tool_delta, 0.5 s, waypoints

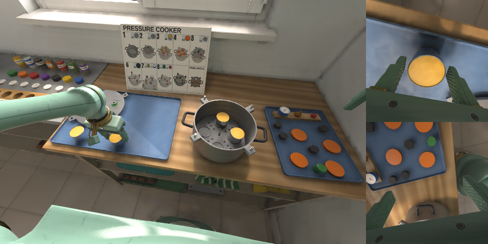R 442 287 201, -1 100 0, -13 0 -99, 110. L -261 494 283, 1 100 1, -99 1 15, 66. Base. Head 8 54. Camera 1316, 0 81 59, 100 0 0

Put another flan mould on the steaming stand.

R500500500 L500500500500500500479 B500500500
